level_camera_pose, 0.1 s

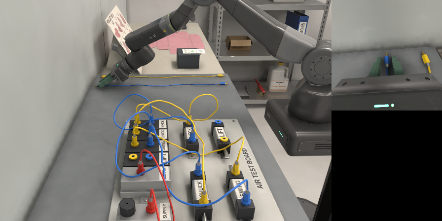R -273 508 1214, -82 57 -3, -3 0 100, 27. Base. Camera 524, 0 47 88, 100 0 0
R432627554418557497497500600027 B500500500

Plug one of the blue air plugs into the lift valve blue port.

R432627554418557497497500600000
